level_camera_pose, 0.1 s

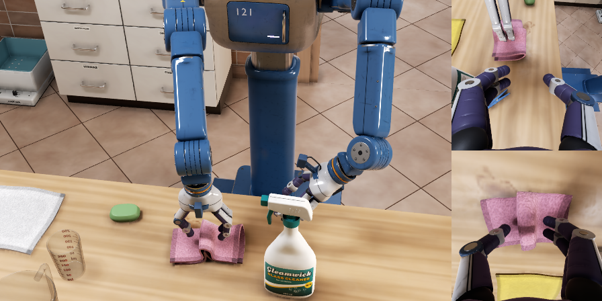R -95 1064 951, 4 100 6, 100 -3 -6, 54, tips 0 -36 146, 12 34 146, -12 35 146. L 86 1009 978, -69 71 13, 19 0 98, 54, tips 0 36 145, 12 -35 147, -12 -35 147. Camera 1113, -3 66 75, 100 5 0
R476766488504600506600497494054t500500500i500500500m500500500 L522752494431571513519500598054t500500500i500500500m500500500

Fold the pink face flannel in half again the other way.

R476769487504600506600497495054t500499500 L522752494431571513519500598055t500501500i500501500
